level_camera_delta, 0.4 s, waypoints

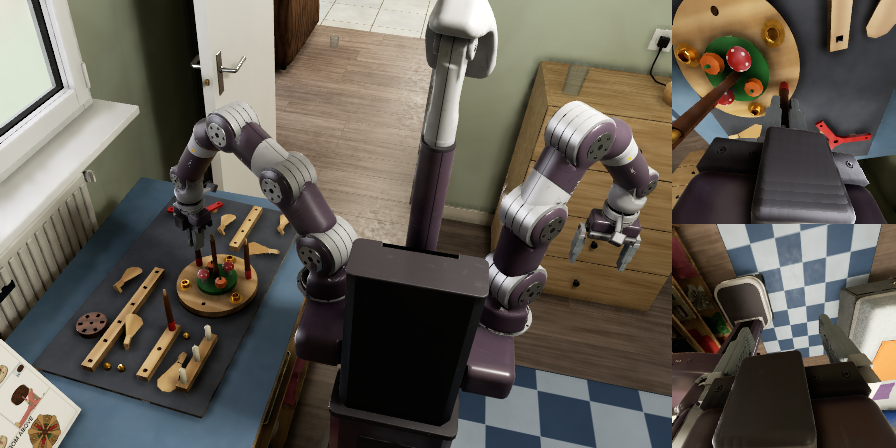R 632 855 920, 0 100 0, 98 0 -21, 94. L -325 1045 1132, -1 100 0, -79 0 62, 13. Base. Camera 1166, 3 65 76, 100 -5 0

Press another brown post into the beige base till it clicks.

R500500500500500500500 L501509499501500499487 B501500500
